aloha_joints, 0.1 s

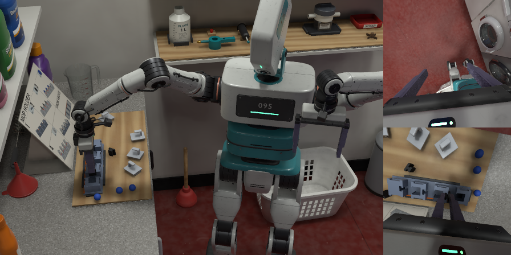R joints 132 20 119 89 40 57 -10, 318 -617 72, 0 0 -100, 95 31 0, 16. L joints 145 44 -106 113 -46 98 -114, 325 181 282, 0 0 -100, 0 -100 0, 128. Torso joints 384. Base. Camera 1597 22 1312, -78 -15 -61, -19 98 -1
[2.527, 0.774, -1.855, 1.966, -0.804, 1.702, -1.996, 1.00, 2.303, 0.343, 2.078, 1.558, 0.703, 0.988, -0.180, 0.12, 0.384, 0.000, 0.000, 0.000]

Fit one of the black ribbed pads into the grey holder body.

[2.527, 0.774, -1.855, 1.966, -0.804, 1.702, -1.996, 1.00, 2.290, 0.352, 2.092, 1.562, 0.712, 0.968, -0.186, 0.24, 0.384, 0.000, 0.000, 0.000]
